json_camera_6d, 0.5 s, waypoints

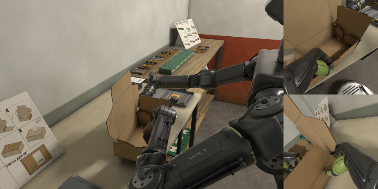R 1 93 1080, 17 78 -61, -98 17 -6, 66, tips 14 10 126, 19 89 127, 4 93 126, -13 95 122, -28 96 107. L 80 192 923, 39 70 60, 79 8 -61, 0, tips 15 -41 124, 17 -54 123, 4 -53 124, -11 -47 118, -27 -53 109. Base. Camera 638, -2 -90 -44
{"right": {"position": [0.001, 0.093, 1.080], "rotation": [-0.057, -0.608, -0.792, -0.983, 0.171, -0.060], "gripper": 0.066, "thumb": [0.014, 0.010, 0.126], "index": [0.019, 0.089, 0.127], "middle": [0.004, 0.093, 0.126], "ring": [-0.013, 0.095, 0.122], "little": [-0.028, 0.096, 0.107]}, "left": {"position": [0.080, 0.192, 0.923], "rotation": [0.472, -0.708, 0.526, 0.791, 0.077, -0.606], "gripper": 0.000, "thumb": [0.015, -0.041, 0.124], "index": [0.017, -0.054, 0.123], "middle": [0.004, -0.053, 0.124], "ring": [-0.011, -0.047, 0.118], "little": [-0.027, -0.053, 0.109]}, "base": [0.000, 0.000, 0.000]}

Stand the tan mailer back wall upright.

{"right": {"position": [0.005, 0.086, 1.063], "rotation": [-0.293, -0.641, -0.709, -0.948, 0.289, 0.131], "gripper": 0.035, "thumb": [0.015, 0.016, 0.125], "index": [0.021, 0.070, 0.124], "middle": [0.004, 0.075, 0.125], "ring": [-0.013, 0.076, 0.122], "little": [-0.028, 0.072, 0.109]}, "left": {"position": [0.080, 0.197, 0.926], "rotation": [0.468, -0.706, 0.532, 0.789, 0.062, -0.611], "gripper": 0.000, "thumb": [0.014, -0.072, 0.108], "index": [0.020, -0.038, 0.117], "middle": [0.005, -0.050, 0.123], "ring": [-0.011, -0.042, 0.116], "little": [-0.027, -0.053, 0.109]}, "base": [0.000, 0.000, 0.000]}
